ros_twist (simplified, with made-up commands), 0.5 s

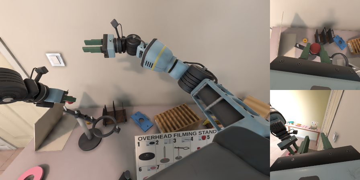R 607 9 584, 22 98 1, 89 -20 40, 40. L 536 143 371, 56 -32 -76, -50 -86 0, 32. Base. Head -21 35. Camera 118 -32 654, 76 -30 -58, -36 -93 0

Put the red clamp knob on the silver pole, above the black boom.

right_twist: {linear: {x: 0.000, y: 0.000, z: 0.000}, angular: {x: 0.00, y: 0.00, z: 0.00}}
right_gripper: {position: 0.040}
left_twist: {linear: {x: -0.001, y: 0.002, z: -0.059}, angular: {x: 0.00, y: 0.00, z: 0.00}}
left_gripper: {position: 0.000}
cmd_vel: {linear: {x: 0.000, y: -0.001}, angular: {z: -0.001}}
head: {pan: 0.00, tilt: 0.00}
